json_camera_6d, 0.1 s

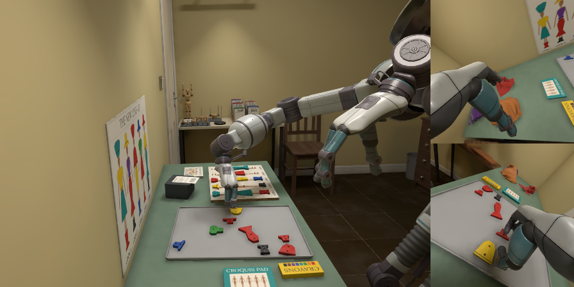R 64 252 1326, 4 97 23, 6 23 -97, 23, tips 24 28 133, 25 88 135, 9 55 93. L 282 59 680, 0 97 25, 93 -9 35, 119, tips 22 14 152, 30 -130 154, 6 -130 154. Base. Camera 645, -2 -96 -26
{"right": {"position": [0.064, 0.252, 1.326], "rotation": [0.998, -0.047, 0.048, 0.058, 0.230, -0.971], "gripper": 0.023, "thumb": [0.024, 0.028, 0.133], "index": [0.025, 0.088, 0.135], "middle": [0.009, 0.055, 0.093]}, "left": {"position": [0.282, 0.059, 0.680], "rotation": [-0.360, -0.236, 0.903, 0.933, -0.088, 0.349], "gripper": 0.119, "thumb": [0.022, 0.014, 0.152], "index": [0.030, -0.130, 0.154], "middle": [0.006, -0.130, 0.154]}, "base": [0.000, 0.000, 0.000]}

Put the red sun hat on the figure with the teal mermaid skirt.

{"right": {"position": [0.056, 0.274, 1.286], "rotation": [0.998, -0.041, 0.056, 0.064, 0.233, -0.970], "gripper": 0.023, "thumb": [0.024, 0.029, 0.133], "index": [0.025, 0.087, 0.135], "middle": [0.009, 0.055, 0.093]}, "left": {"position": [0.282, 0.059, 0.680], "rotation": [-0.360, -0.238, 0.902, 0.933, -0.089, 0.349], "gripper": 0.119, "thumb": [0.022, 0.014, 0.152], "index": [0.030, -0.130, 0.154], "middle": [0.006, -0.130, 0.154]}, "base": [0.000, 0.000, 0.000]}
